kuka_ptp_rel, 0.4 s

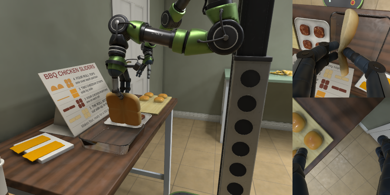R joints 40 43 24 16 -111 -9, 514 -478 140, 19 32 -93, 78 -62 -6, 126, tips 0 -75 146, 12 74 147, -12 74 147. L joints 4 -21 123 -24 -99 -98, 324 243 200, 0 -28 -96, 0 96 -28, 7, tips 0 12 146, 12 -12 147, -12 -12 147. Torso joints 845. Base. Camera -20 922 401, 33 -90 -27, -94 -34 0

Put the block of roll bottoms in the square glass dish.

R: PTP_REL {A1 0.00, A2 -0.14, A3 0.29, A4 0.02, A5 -0.14, A6 0.04}
L: PTP_REL {A1 10.05, A2 6.41, A3 -10.66, A4 13.72, A5 3.40, A6 -7.37}
L: GRIP(5.3)
